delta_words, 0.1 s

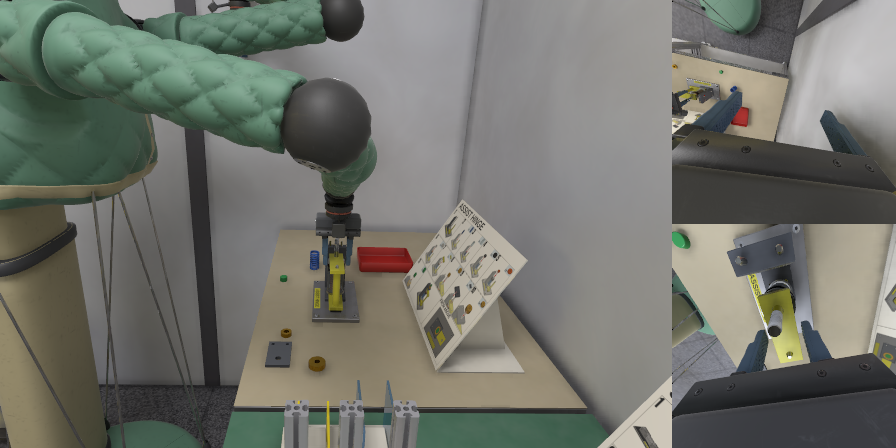R 17 463 1040, 0 100 0, 100 0 3, 47. L -315 -38 1564, 0 100 0, -2 0 100, 110. Base. Camera 602, 1 33 94, 100 -3 0

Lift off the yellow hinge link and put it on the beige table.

R right 0 close 30 L right 0 B500500500
